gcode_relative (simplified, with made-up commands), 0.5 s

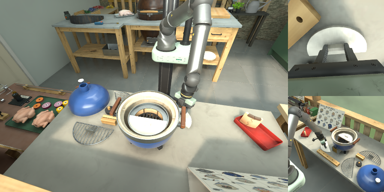R 570 161 26, 22 -13 -97, 52 85 0, 44. Base. Camera 1109 106 644, -70 -21 -68, -25 97 -4

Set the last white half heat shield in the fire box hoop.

G91 G1 X0.0 Y0.0 Z27.7 A0.0 B0.0 C0.0 S33.6
